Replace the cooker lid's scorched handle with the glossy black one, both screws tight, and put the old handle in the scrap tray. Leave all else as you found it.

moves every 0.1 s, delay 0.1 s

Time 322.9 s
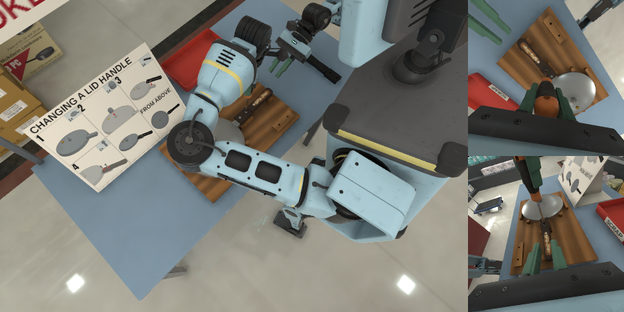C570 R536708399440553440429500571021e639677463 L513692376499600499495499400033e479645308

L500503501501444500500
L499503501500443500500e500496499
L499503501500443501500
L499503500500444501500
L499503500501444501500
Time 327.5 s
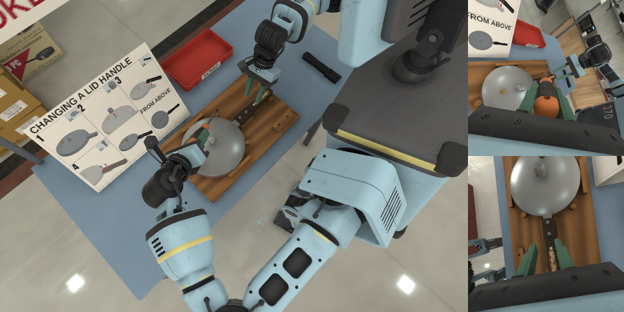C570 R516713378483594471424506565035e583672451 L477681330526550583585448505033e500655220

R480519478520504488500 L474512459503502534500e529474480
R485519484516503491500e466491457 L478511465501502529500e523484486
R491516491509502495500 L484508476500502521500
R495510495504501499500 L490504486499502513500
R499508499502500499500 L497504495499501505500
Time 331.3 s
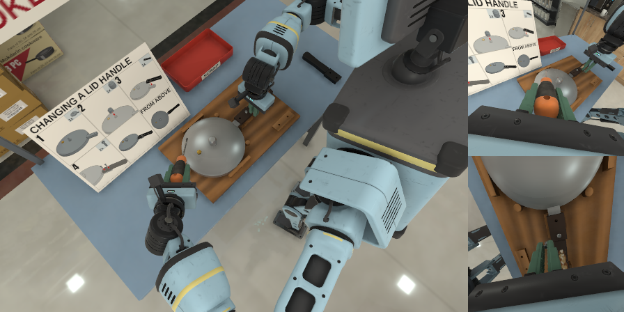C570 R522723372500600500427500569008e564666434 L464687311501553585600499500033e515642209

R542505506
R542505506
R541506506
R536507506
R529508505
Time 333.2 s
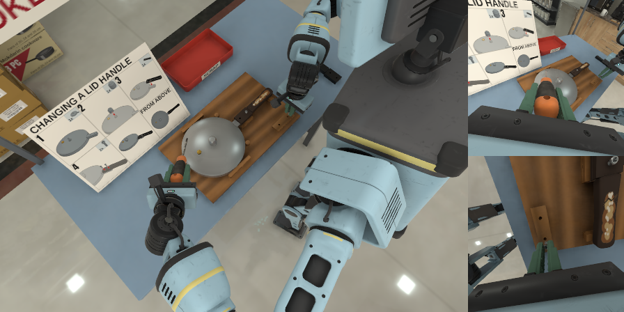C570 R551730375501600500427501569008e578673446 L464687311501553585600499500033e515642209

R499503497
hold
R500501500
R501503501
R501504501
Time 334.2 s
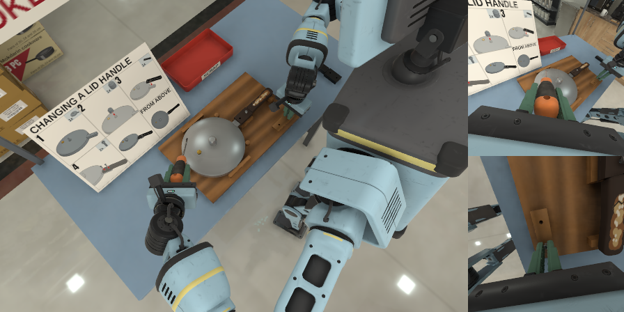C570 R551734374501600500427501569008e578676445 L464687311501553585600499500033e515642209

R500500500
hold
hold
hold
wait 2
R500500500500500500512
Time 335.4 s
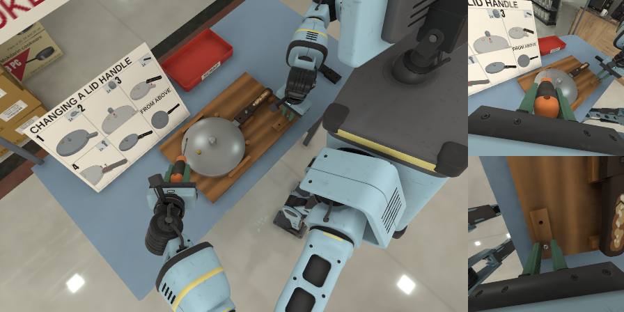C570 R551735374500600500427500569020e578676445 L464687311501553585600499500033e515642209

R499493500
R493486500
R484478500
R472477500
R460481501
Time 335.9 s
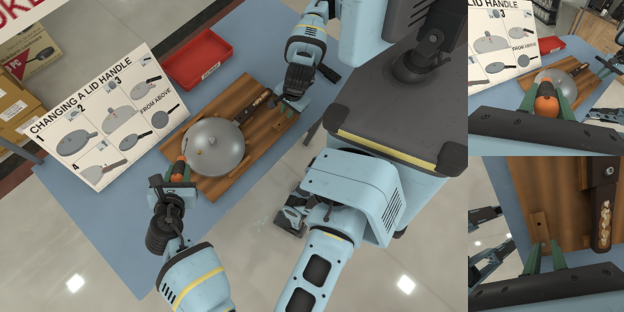C570 R548729374500600500427500569020e576672445 L465687311501553585600499500033e515642209

R452488501
R448494501
R451501501
R456508501
R469512501
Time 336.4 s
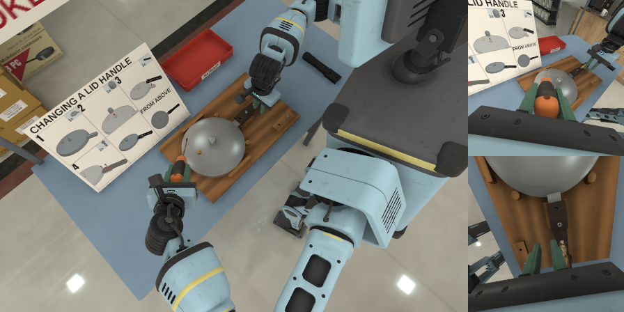C570 R522723375501600500427501569020e567667437 L464687311501553585600499500033e515642209

R484513501
R494511501
R498507500
R500503500
R500501500
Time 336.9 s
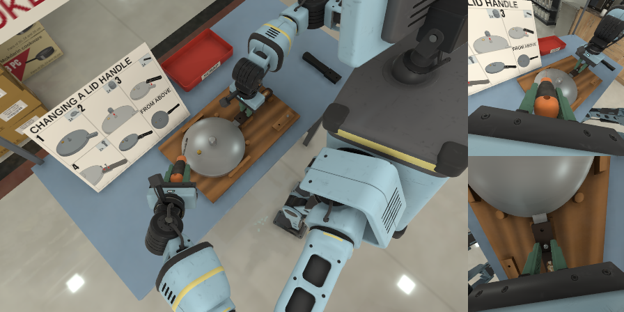C570 R513729375500600500427500569020e564669432 L465687311501553585600499500033e515642209

hold
R500500500500501500480
hold
hold
hold
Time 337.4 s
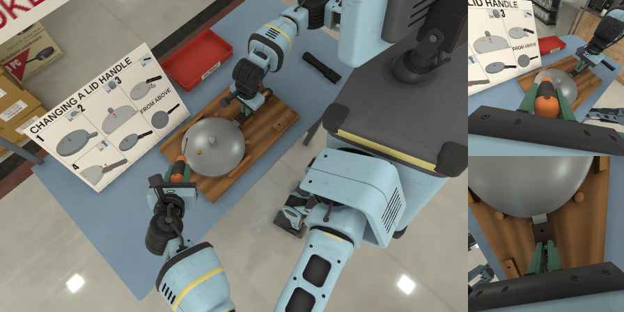C570 R513729375500600500428500569008e564670432 L464687311501553585600499500033e515642209

hold
hold
R500499500
R500497500
R500496500
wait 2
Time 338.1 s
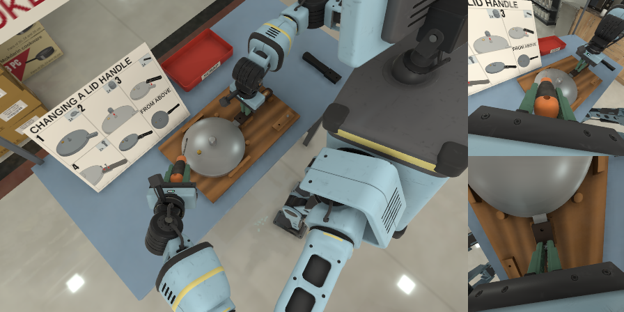C570 R513728375500600500428500569008e564669432 L464687311501553585600499500033e515642209

hold
R500498500
R501495500
R503491499
R506489498
R514491496
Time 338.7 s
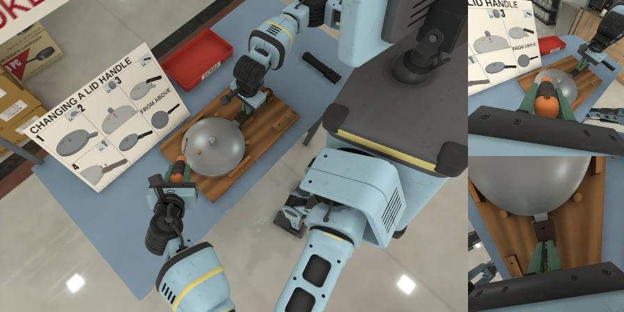C570 R514725375500600500428500569008e564668433 L464687311501553585600499500033e515642209

R523495494
R532499492
R539503490
R541506489
R539507490
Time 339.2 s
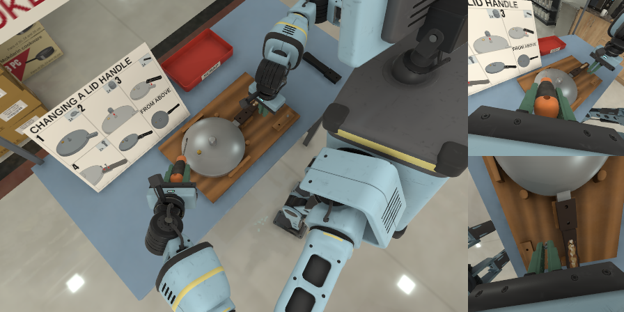C570 R530724370500600500428500569008e567668437 L464687311501553585600499500033e515642209

R533508492
R525508494
R514508496
R506506498
R502504499
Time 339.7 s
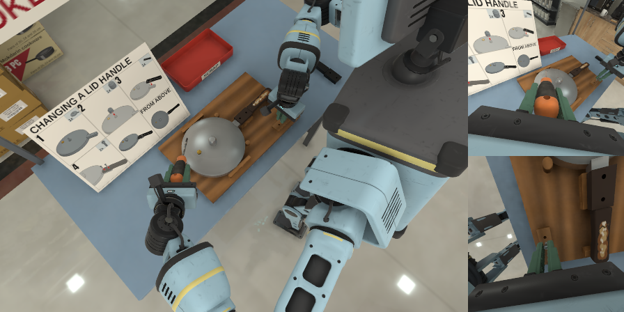C570 R544728367500600500428500569008e570673439 L464687311501553585600499500033e515642209

hold
R500501500
hold
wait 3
R499501499
R498503498
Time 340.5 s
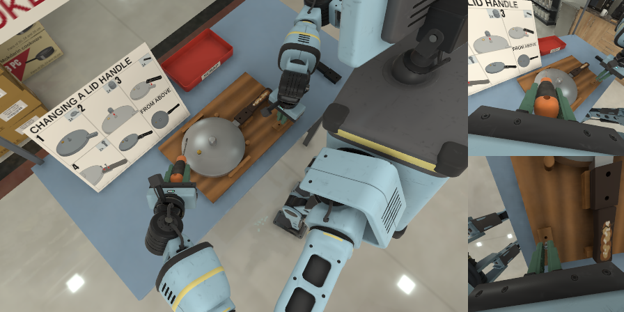C570 R544729367500600500428500569008e570674439 L464687311501553585600499500033e515642209

R497504498
R497504498
R497504498
R498503498
hold
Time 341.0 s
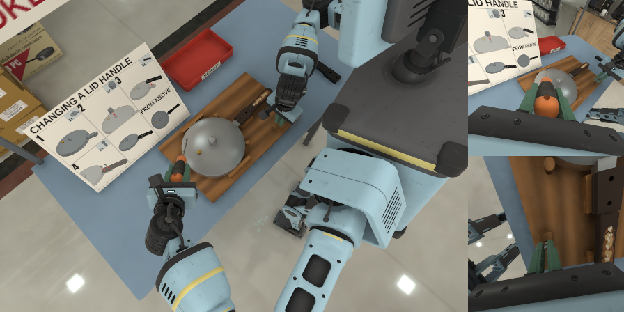C570 R542731365501600500428500569008e570675437 L464687311501553585600499500033e515642209

R500501500
R501502501
R501504501
R500505500
R500506500
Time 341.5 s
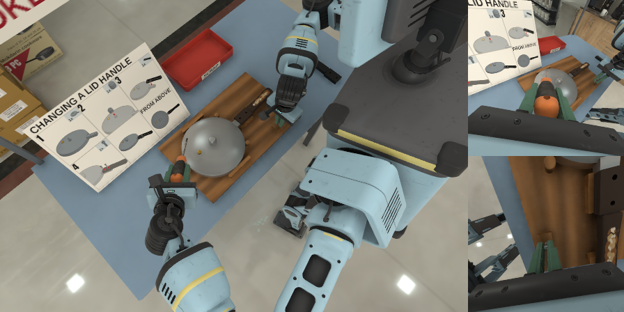C570 R543733365501600500428500569008e570675437 L464687311501553585600499500033e515642209

R500506500
R500505500
R500504500
R500503500
R500500500
hold
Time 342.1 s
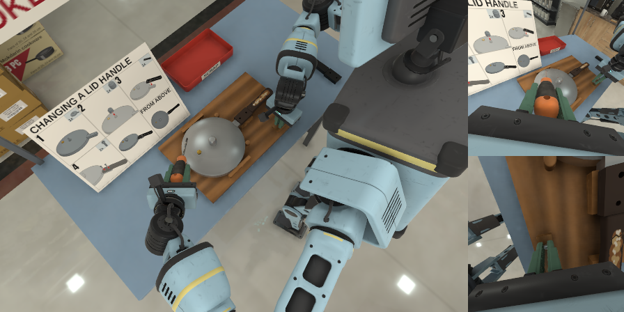C570 R542735365500600500428500569008e570677437 L465687311501553585600500500033e515642209

hold
hold
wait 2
R500500500500500500512
hold
hold
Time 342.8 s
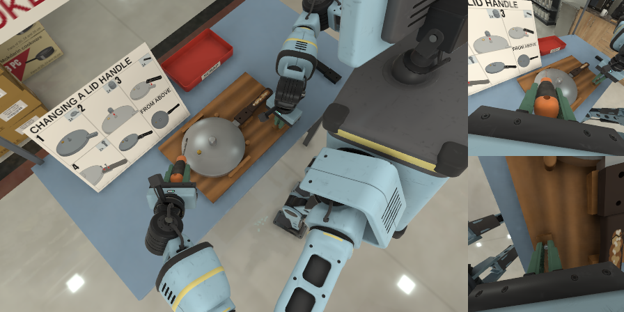C570 R542735365500600500428500569016e570677437 L464687311501553585600499500033e515642209

hold
R500499500500500500513
R500496500
R499492500499499501507
R498487499497499501500
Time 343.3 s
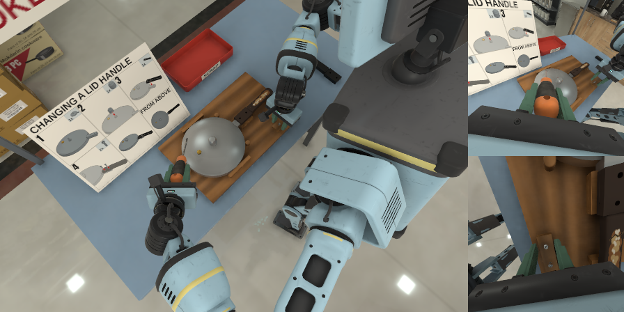C570 R542734366500600500428500569033e570676437 L464687311501553585600499500033e515642209

R496483499494499502500
R491481500488498504500
R486483502482498506516
R480487506478498510500
R475491512477499514500
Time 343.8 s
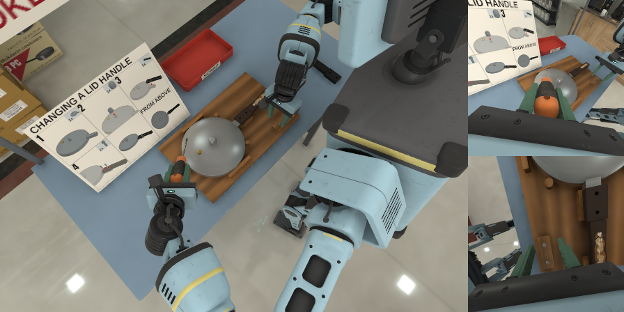C570 R538725365494598482426508566054e576675444 L464687311501553585600499500033e515642209

R473494521478501518500
R473498529482504520500
R477505533488506519500
R482511530493506516500
R489515521497504510500
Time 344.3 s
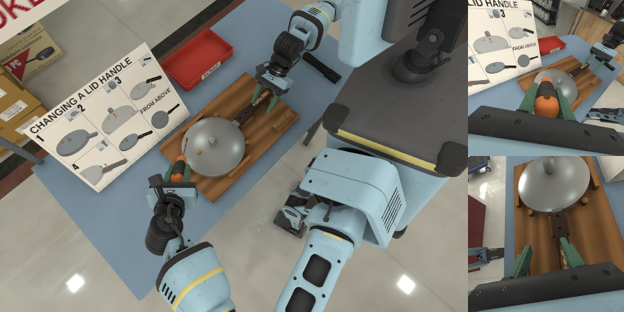C570 R525723378463579451425506566056e602683456 L465687311501553585600499500033e515642209

R495516512499502505500
R498515505500501502500e505504500
R500512501e501502499
R500508500
R500504499
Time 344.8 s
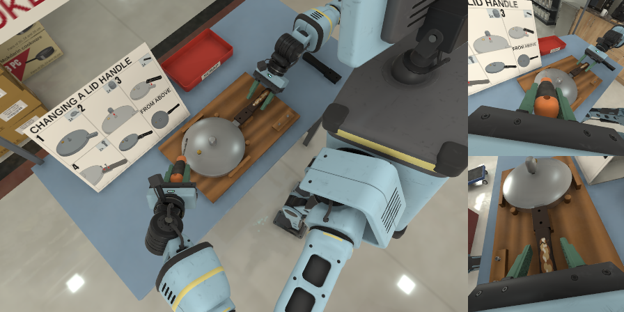C570 R522730384453573450428500569056e609687457 L464687311501553585600499500033e515642209

hold
hold
R500500500
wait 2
R501499499500501500484
R501498499500501500460
R501498499500501500460
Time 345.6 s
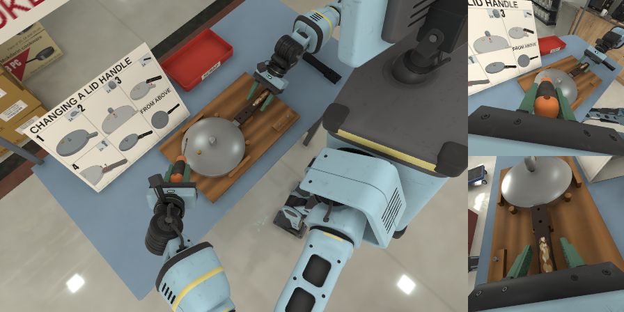C570 R522731384453573451428500569052e609687456 L464687311501553585600499500033e515642209

R501499500500501500462
R500500500500500500500
hold
hold
hold
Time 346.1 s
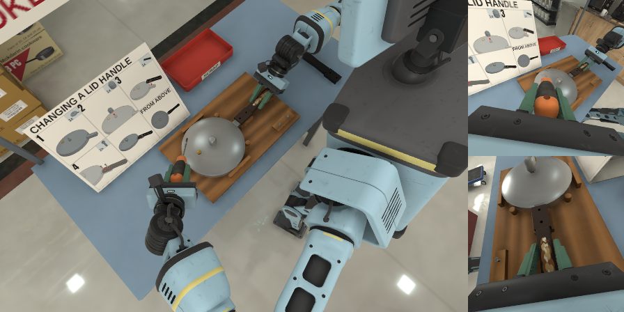C570 R522731384453573451428500570031e609687456 L464687311501553585600499500033e515642209

R500498500
R500496500
R500492501
R499488502
R494485506500501500500
R487483511500502500500
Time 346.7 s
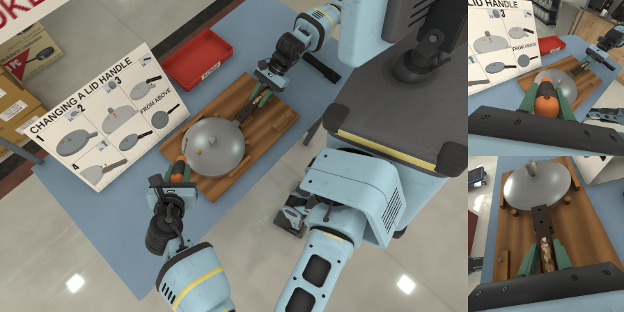C570 R522728384453573451429500570031e609686457 L464687311501553585600499500033e515642209

R478483519500503500500
R471485526500504500500
R465488532500504500500
R460490536500505500500e483489498
R459492537500506501500e481490497
